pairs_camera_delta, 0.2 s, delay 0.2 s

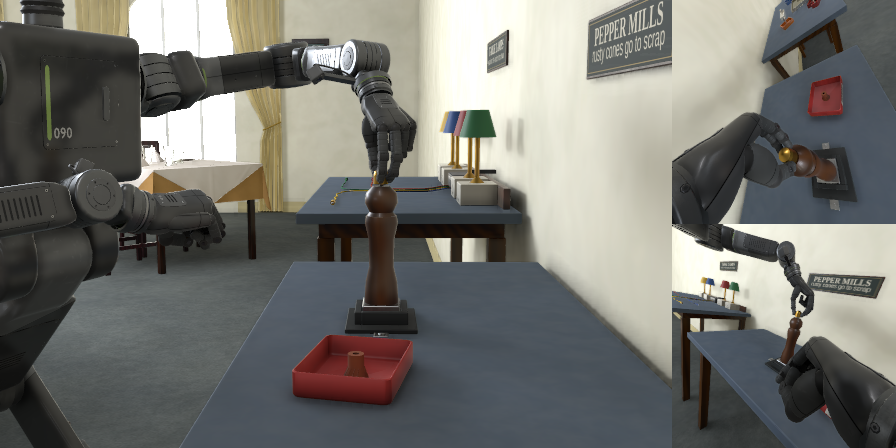R -201 30 1133, 23 65 72, 80 -55 24, 0, tips 21 44 80, 17 48 124, 6 43 75, -10 41 66, -22 39 60. L 76 -84 1255, 1 99 15, -35 -13 93, 17, tips 15 -30 124, 23 -63 125, 6 -62 125, -9 -40 57, -21 -40 51. Base. Camera 355, -1 -99 -14

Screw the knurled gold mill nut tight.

R: position x=+1 y=+0 z=+0 rotation rx=+0.1 ry=+0.0 rz=+0.0 thumb thumb_x=+0 thumb_y=+0 thumb_z=+0 index index_x=-1 index_y=+0 index_z=+0 middle middle_x=+0 middle_y=+0 middle_z=+0 ring ring_x=+0 ring_y=+0 ring_z=+0 little little_x=+0 little_y=+0 little_z=+0 | L: position x=+0 y=+0 z=+0 rotation rx=+0.4 ry=+43.1 rz=+6.2 grip=-15 thumb thumb_x=+0 thumb_y=-8 thumb_z=-2 index index_x=+0 index_y=+4 index_z=-1 middle middle_x=+0 middle_y=+4 middle_z=-1 ring ring_x=-1 ring_y=-2 ring_z=-1 little little_x=+0 little_y=+0 little_z=+0 | base forward=+0 left=+0 turn_left=+0.0
